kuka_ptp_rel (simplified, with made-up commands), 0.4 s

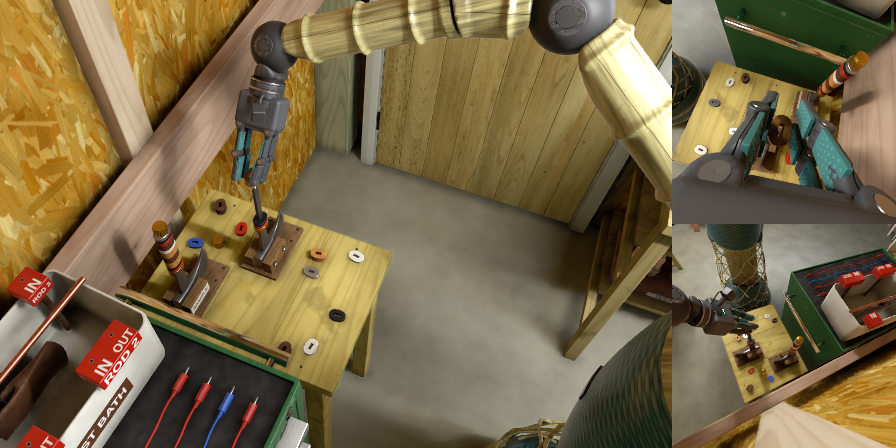R joints 126 6 29 67 13 -66 81, 878 68 321, -19 59 -78, 95 31 0, 25. Torso joints 560. Camera 285 525 1215, 36 -43 -82, -76 -65 0

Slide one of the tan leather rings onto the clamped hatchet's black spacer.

PTP_REL {A1 -0.13, A2 0.05, A3 -0.12, A4 0.58, A5 0.17, A6 0.91, A7 0.02}
GRIP(19.0)
